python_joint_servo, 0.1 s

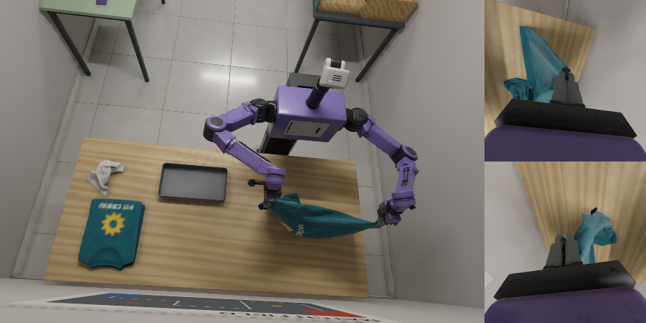R joints 122 50 77 107 -50 -103 -3, 524 -190 1190, 31 0 -95, -95 -1 -31, 9. L joints 88 55 120 91 -55 -129 -12, 581 325 1207, 31 0 -95, 95 1 31, 5. Torso joints 823. Base. Camera 851 -409 2479, -38 7 -92, -5 99 10
right.servo_j([2.127, 0.873, 1.349, 1.867, -0.871, -1.797, -0.050])
right.gripper.move(0.009)
left.servo_j([1.540, 0.963, 2.088, 1.583, -0.960, -2.258, -0.202])
left.gripper.move(0.005)
torso.move(0.823)
base.move(0.000, 0.000, 0.000)

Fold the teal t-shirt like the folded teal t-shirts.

right.servo_j([2.183, 0.836, 1.384, 1.777, -0.888, -1.805, -0.090])
right.gripper.move(0.001)
left.servo_j([1.567, 0.955, 2.130, 1.572, -1.041, -2.211, -0.256])
left.gripper.move(0.006)
base.move(0.000, 0.000, 0.001)
